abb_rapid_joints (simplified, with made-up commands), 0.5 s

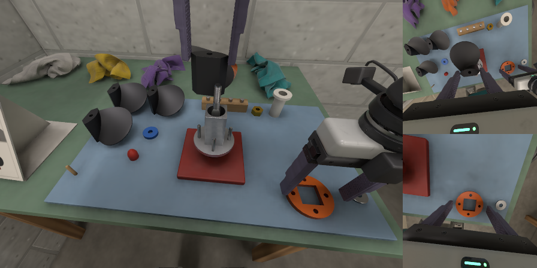R joints 138 60 -119 139 -65 83 -102, 282 -224 45, 0 0 -100, -10 -99 0, 104. L joints 148 -1 -122 66 -27 94 41, 415 -12 251, 1 0 -100, -20 -98 0, 61. Torso joints 268. Base. Head 0 48. Camera 149 0 355, 67 0 -74, 0 -100 0
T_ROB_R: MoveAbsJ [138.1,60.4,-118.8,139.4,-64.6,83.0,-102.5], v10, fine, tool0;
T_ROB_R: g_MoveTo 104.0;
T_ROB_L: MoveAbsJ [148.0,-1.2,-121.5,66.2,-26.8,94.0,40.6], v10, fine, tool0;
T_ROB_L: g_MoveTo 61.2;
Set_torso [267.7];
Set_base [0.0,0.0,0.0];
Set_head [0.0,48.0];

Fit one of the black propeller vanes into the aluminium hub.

T_ROB_R: MoveAbsJ [137.9,60.3,-118.9,139.6,-65.0,82.6,-102.2], v10, fine, tool0;
T_ROB_L: MoveAbsJ [146.1,-3.3,-123.5,71.0,-26.8,85.9,48.3], v150, fine, tool0;
T_ROB_L: g_MoveTo 51.3;
Set_base [-0.1,-0.1,0.0];
Set_head [-0.1,47.9];
